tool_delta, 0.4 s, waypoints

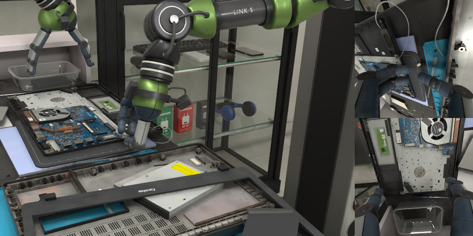R -281 279 1056, 0 100 0, -86 0 -51, 126, tips 0 -75 146, 12 74 147, -12 74 147. L -89 349 770, -39 88 27, 19 37 -91, 14, tips 0 16 130, 12 -15 130, -12 -15 130. Camera 378, 1 37 93, 100 -3 0

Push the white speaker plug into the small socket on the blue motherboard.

R500500500 L505503507500501501499t500500500i500500500m500500500
